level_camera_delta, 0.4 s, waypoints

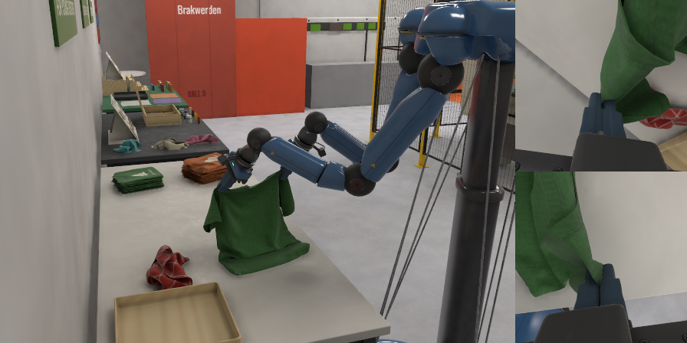R 87 539 1604, -48 87 15, -41 -36 84, 6. L -116 541 1484, -54 79 29, 34 52 -78, 3. Base. Camera 800, 0 31 95, 100 0 0

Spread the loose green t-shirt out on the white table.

R522500464500505499494 L527500456500504500502 B527490478
